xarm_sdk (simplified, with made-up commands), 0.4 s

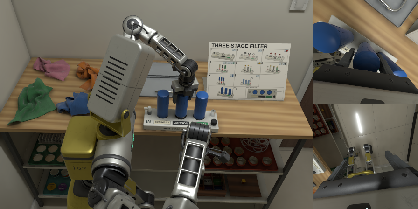R 309 -144 1112, 0 0 -100, 0 -100 0, 110. L 311 356 992, -6 17 -98, 95 31 0, 66. Base. Camera 196 -675 1938, 0 72 -69, 100 1 1
right.set_servo_cartesian([309.1, -143.5, 1112.4, -179.9, 0.0, 0.0])
right.set_gripper_position(850)
left.set_servo_cartesian([310.9, 355.9, 992.1, -179.9, -10.2, 108.3])
left.set_gripper_position(506)
base.move(0.0, 0.0, 0.0)

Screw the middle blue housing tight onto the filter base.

left.set_servo_cartesian([311.6, 354.5, 992.5, -179.9, -1.1, 108.2])
base.move(-0.1, -0.1, 0.0)
